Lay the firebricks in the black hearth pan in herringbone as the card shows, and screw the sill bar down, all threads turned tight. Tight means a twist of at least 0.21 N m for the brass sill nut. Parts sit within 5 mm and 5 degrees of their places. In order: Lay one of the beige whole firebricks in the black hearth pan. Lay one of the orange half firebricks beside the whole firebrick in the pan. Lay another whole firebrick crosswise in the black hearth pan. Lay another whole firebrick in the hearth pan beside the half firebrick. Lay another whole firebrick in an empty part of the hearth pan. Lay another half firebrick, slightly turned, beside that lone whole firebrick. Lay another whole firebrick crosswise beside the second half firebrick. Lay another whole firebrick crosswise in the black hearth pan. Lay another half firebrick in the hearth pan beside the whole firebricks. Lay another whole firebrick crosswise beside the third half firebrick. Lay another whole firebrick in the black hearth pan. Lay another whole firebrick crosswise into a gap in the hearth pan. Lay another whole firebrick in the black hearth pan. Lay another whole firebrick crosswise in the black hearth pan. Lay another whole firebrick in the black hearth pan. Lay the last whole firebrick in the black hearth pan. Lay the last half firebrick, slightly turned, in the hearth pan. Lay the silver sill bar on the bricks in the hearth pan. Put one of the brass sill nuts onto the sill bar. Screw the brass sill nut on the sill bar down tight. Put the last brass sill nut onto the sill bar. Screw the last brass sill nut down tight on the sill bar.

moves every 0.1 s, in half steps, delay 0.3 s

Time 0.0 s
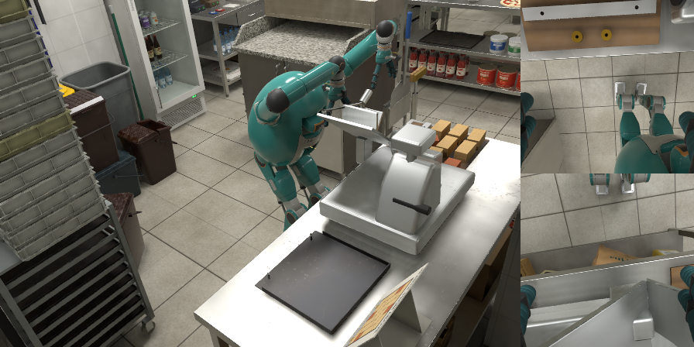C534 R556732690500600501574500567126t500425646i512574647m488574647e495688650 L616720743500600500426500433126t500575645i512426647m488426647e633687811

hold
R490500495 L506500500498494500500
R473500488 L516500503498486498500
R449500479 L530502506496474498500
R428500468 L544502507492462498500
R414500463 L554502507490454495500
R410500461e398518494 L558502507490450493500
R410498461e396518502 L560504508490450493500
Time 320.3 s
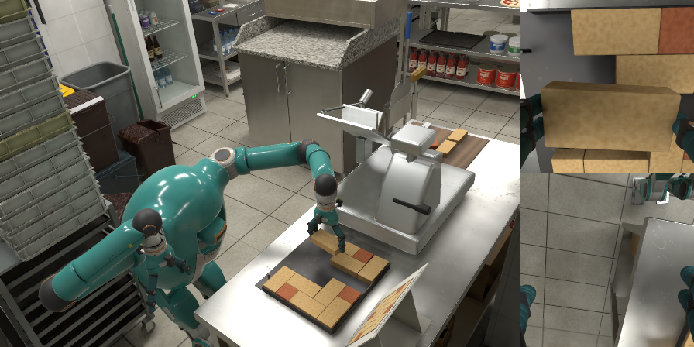C534 R409732465500600500548500588126t500425646i512574647m488574647e346709447 L528772533500600501569501428106t500564645i512441647m488441647e518725606

L524526439
L516514465498498498500
L509504487
L504500498
hold
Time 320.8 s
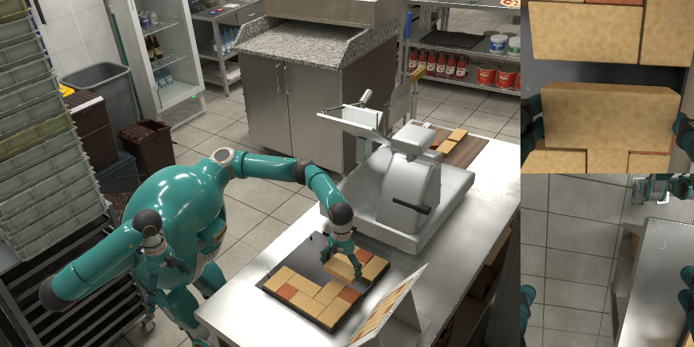C534 R409732465500600500548500588126t500425646i512574647m488574647e346709447 L535780513500600501573501431106t500564645i512441647m488441647e512728583

hold
L507508510
L513516519
L511518517
L505516510
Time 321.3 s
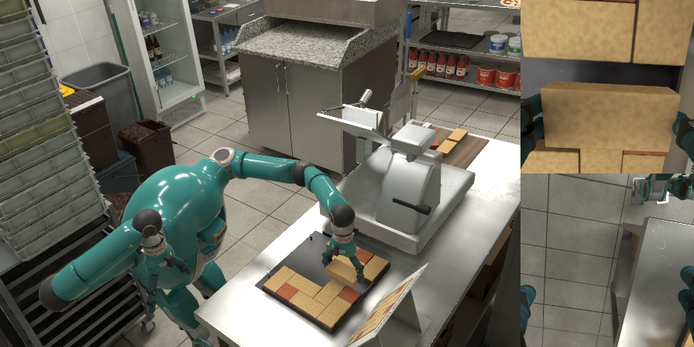C534 R409732465500600501548500588126t500425646i512574647m488574647e346709447 L536781513501600500573500431106t500564645i512441647m488441647e512729584

L502520504
L500522500
L500526498
L500528500
L500518500
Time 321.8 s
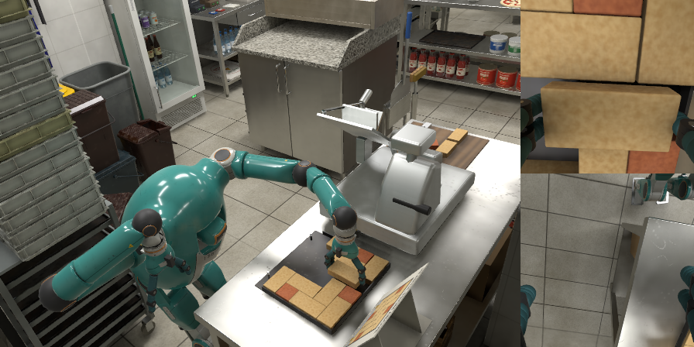C534 R409732465500600500548500588126t500425646i512574647m488574647e346709447 L537787516500600500573500431106t500564645i512441647m488441647e513732587

hold
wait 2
L500500502t500489502i500508501m500509501
Lt500500501i500500501m500500501
Lt500501500i500498500m500498500
L500500500t500502500i500497500m500497500
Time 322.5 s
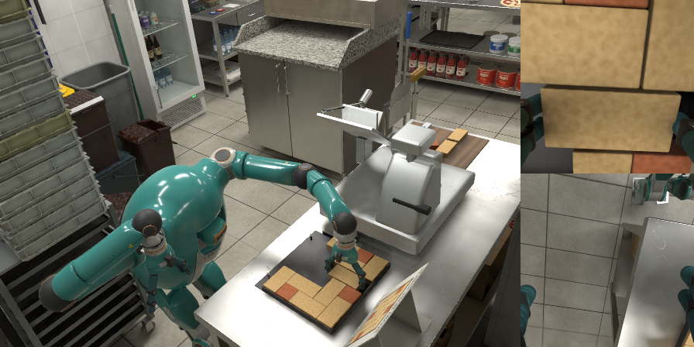C534 R409732465500600500548500588126t500425646i512574647m488574647e346709447 L537791516501600500573500431106t500564645i512441647m488441647e513734587

Lt500503500i500497500m500497500
Li500497500m500497500
hold
Lt500499500m500498500
L500496500496500496500t500498500i500499500
L498488502489500489500
L500484502485500485500t500499500
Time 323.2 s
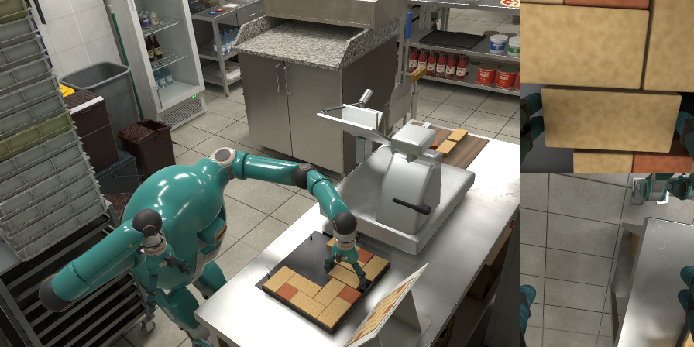C534 R409732465500600500548500588126t500425646i512574647m488574647e346709447 L537791516500600500573500431116t500569645i512436647m488436647e513734587

L506486496487500487500
L513492487492500494500
L519498481
L519500479
L517500483
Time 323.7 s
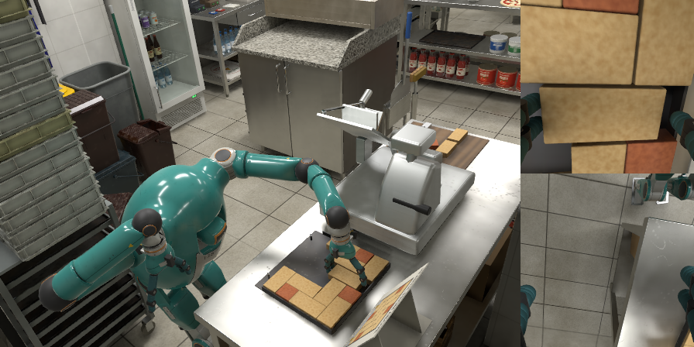C534 R409732466500600500548500588126t500425646i512574647m488574647e346709447 L539788515510599490572486432115t500567645i512435647m488434647e516733593

L513500491
hold
Li500501500m500501500
Lm500502500
Li500502500
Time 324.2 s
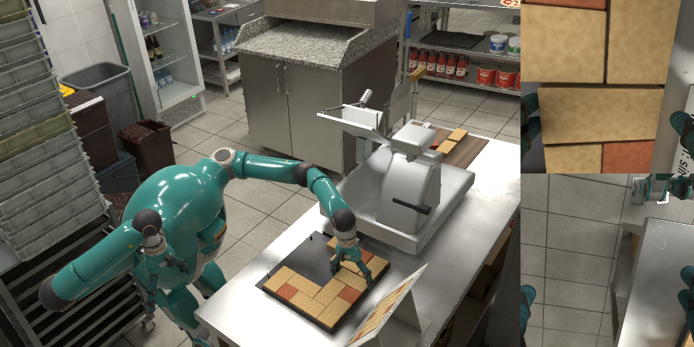C534 R409732465500600500548500588126t500425646i512574647m488574647e346709447 L542788511510599490572486432116t500567645i512434647m488434647e514733588

L500490502
L496472508
L484458529500502500500i500501500
L474454563500506502500m500500501
L469456590500508504500t500492500i500509500m500509500
L464462606502510506500t500488500i500512500m500512500
L459466612504510508500t500489500i500512500
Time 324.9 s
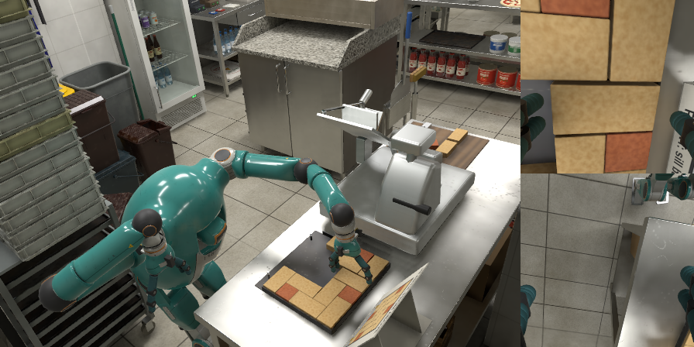C534 R409732465500600501548500588126t500425646i512574647m488574647e346709447 L540781516511599490571485431115t500567645i512435646m488435647e517729597

L459472614502510508500t500492500i500512500m500511500
L459478616502510508500t500495500i500512500m500512500
L459482618504510506500t500495500i500512500m500512500
L457486616504510506500t500494500i500510500m500511500
L457492616504510508500t500492500i500505500m500505500
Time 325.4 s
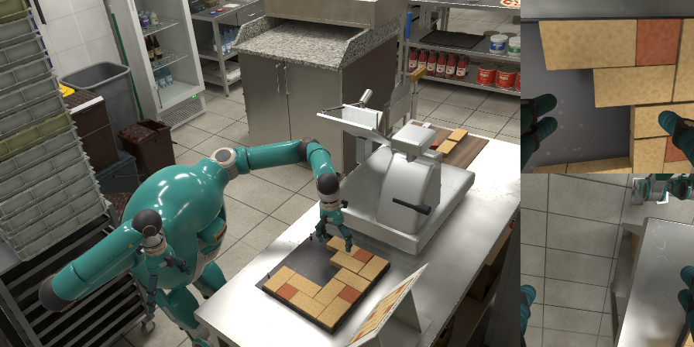C534 R409732465500600501548500588126t500425646i512574647m488574647e346709447 L530772545505599489566488425088t500554645i512450646m488449647e519725628

L459496618504510506500t500491500i500504500m500505500
L459498618502508506500t500491500e437466614
L457500618502508506500t500500501i500504500m500504500
L457504618502508506500t500491499i500510499m500510499
L459508616504508506500t500497500i500502500m500502500
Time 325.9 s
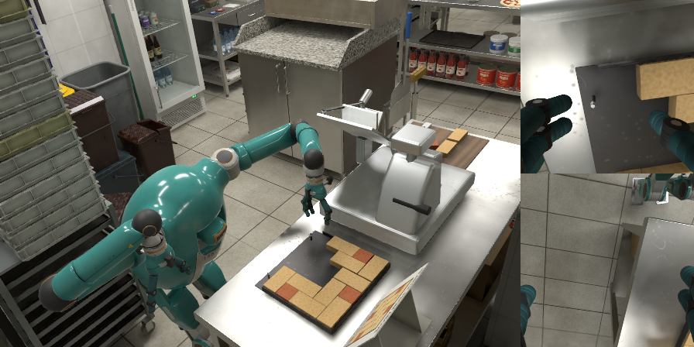C534 R409732465500600501548500588126t500425646i512574647m488574647e346709447 L518769577500600491559493420066t500544646i512461646m488461647e507719660

L459508616504508506500t500488498i500506499m500506499
L459510616502508504500t500501500i500495500m500495500
L459514616502508504500t500502500
L459516614502508504500i500495501e369458538
L461516608502506504500e378472525
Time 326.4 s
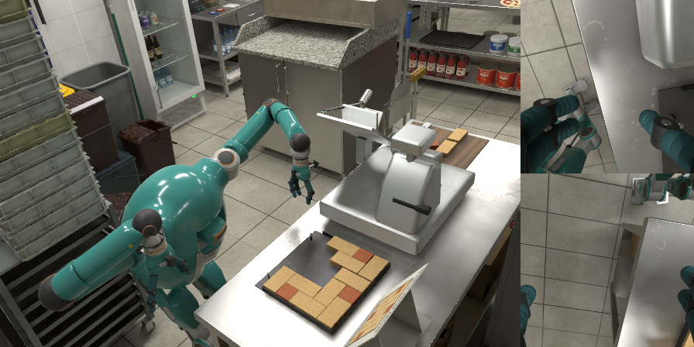C534 R409732465500600501548500588126t500425646i512574647m488574647e346709447 L506771610495600493553497415051t500535645i512468646m488468646e477705684

L466514592502506504500e401480512
L474510569
L486506539502502500500
L495504516
hold
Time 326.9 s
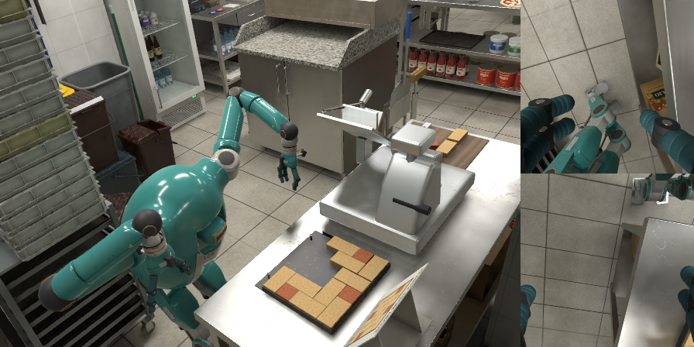C534 R409732465500600501548500588126t500425646i512574647m488574647e346709447 L496774638491599494548499412059t500539645i512462647m488463646e446697690

hold
hold
B500501500
B501503500
B501505501
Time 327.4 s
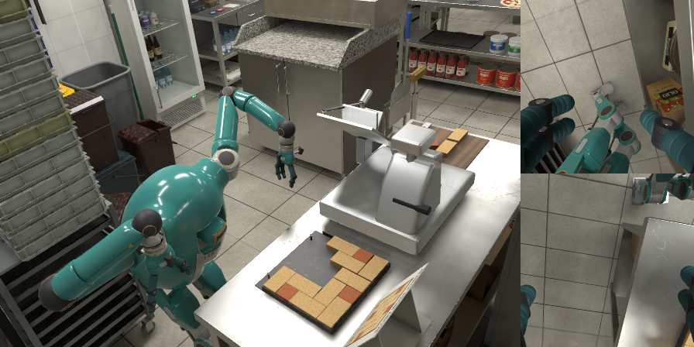C534 R409732465500600500548500588126t500425646i512574647m488574647e346709447 L495775641491599495547500412059t500539645i512463647m488463646e445696690

B502508501
B503511501
B504514501
B504517502
B505519502
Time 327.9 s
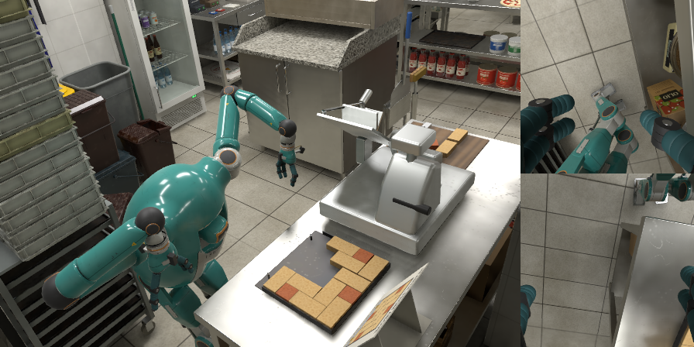C534 R411732468500600501548500588126t500425646i512574647m488574647e349709450 L497775644492600495548500412059t500539645i512463647m488463646e447696693

B506521502
B506524503
B506526503
B507528503
B508530503
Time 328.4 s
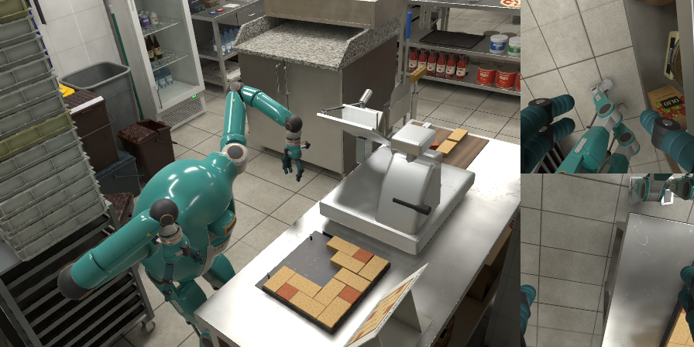C534 R420732476500600501547500588126t500425646i512574647m488574647e358709458 L504775653492600495548500413059t500539645i512463647m488463646e454696702

B508532503
B509533503
B509534504
B509536504
B509537504
